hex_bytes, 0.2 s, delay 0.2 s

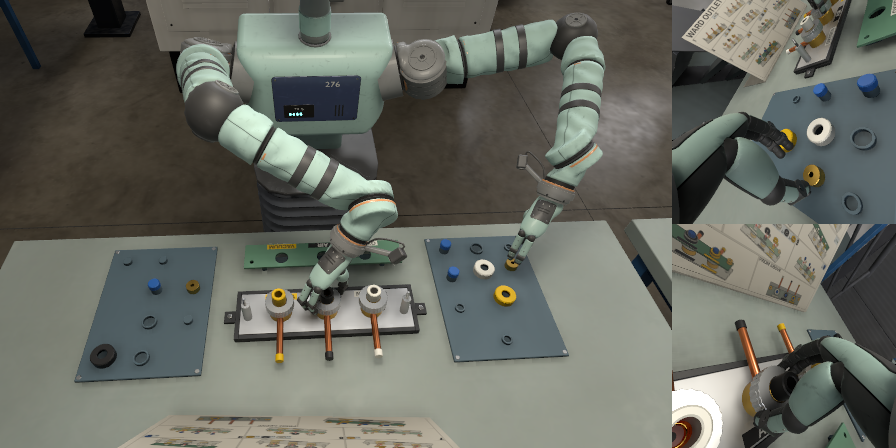R -1 717 445, 0 100 0, -80 0 -59, 48, tips 13 8 104, 19 69 105, 5 69 105. L 377 706 560, -1 100 0, 51 0 86, 38, tips 13 -14 105, 20 -65 106, 6 -64 105. Base. Camera 771, 2 75 66, 100 -2 0

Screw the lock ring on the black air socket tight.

8097F58017F87FC33151D8047F28008008008008008127FF8018047FE800800800889800800800800800800800800800800800800
